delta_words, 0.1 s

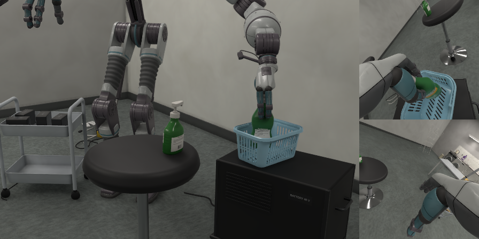R -432 92 1422, 0 100 0, -31 0 -95, 119, tips 21 -14 152, 30 130 154, 6 130 155. L 303 412 1470, 7 100 5, 11 -5 99, 36, tips 23 -29 153, 31 -86 155, 6 -85 154. Camera 1045, 0 29 96, 100 0 0

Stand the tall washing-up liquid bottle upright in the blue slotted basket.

R right 0 L left 1 down 24 tipaway 0 close 14t502479495i499517496m500504498
